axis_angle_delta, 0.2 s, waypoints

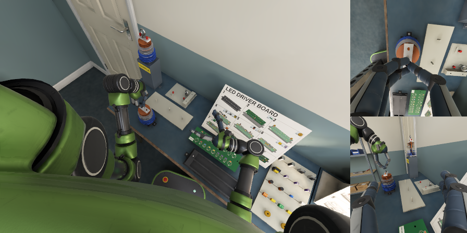R 418 -12 221, 53 85 0, 85 -53 0, 126, tips 0 -75 146, 12 74 147, -12 74 147. L 428 325 196, 1 0 -100, 95 -32 1, 0, tips 0 6 145, 12 -6 146, -12 -3 146. Camera 92 22 848, 43 15 -89, 33 -94 0

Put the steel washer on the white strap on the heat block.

right position: 0.0 0.0 0.0; rotation: 0.75 -0.46 -0.48 0.3; thumb: 0.0 0.0 0.0; index: 0.0 0.0 0.0; middle: 0.0 0.0 0.0
left position: -0.2 0.2 0.0; rotation: 0.61 0.78 0.16 0.3; thumb: 0.0 -0.4 -0.2; index: 0.0 0.4 -0.2; middle: 0.0 0.3 -0.1
